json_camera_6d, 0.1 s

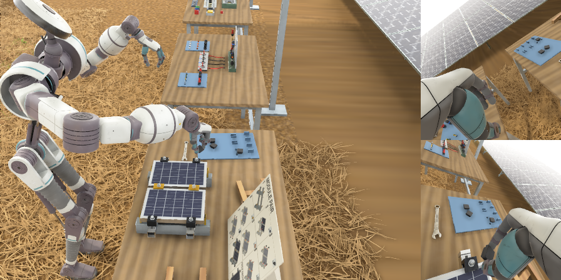R -45 35 1800, -2 82 58, 66 -43 62, 14, tips 21 33 153, 23 79 155, 9 56 78. L -336 -448 2312, -1 82 57, -100 -2 1, 40, tips 21 -28 153, 33 -89 155, 9 -88 155. Base. Camera 1232, 2 -83 -56
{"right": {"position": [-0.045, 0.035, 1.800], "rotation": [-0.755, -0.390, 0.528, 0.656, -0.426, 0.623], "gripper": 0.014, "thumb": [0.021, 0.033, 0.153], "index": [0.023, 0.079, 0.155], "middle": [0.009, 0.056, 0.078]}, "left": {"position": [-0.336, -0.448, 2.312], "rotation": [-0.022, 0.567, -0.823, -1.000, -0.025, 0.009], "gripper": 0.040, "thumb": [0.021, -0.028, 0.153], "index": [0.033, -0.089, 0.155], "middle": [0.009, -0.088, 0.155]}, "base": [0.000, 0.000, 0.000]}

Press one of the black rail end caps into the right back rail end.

{"right": {"position": [-0.047, 0.069, 1.753], "rotation": [-0.681, -0.517, 0.520, 0.726, -0.382, 0.571], "gripper": 0.000, "thumb": [0.023, 0.051, 0.149], "index": [0.026, 0.062, 0.150], "middle": [0.009, 0.056, 0.078]}, "left": {"position": [-0.336, -0.447, 2.313], "rotation": [-0.022, 0.568, -0.823, -1.000, -0.027, 0.007], "gripper": 0.040, "thumb": [0.021, -0.028, 0.153], "index": [0.033, -0.089, 0.155], "middle": [0.009, -0.088, 0.155]}, "base": [0.000, 0.000, 0.000]}
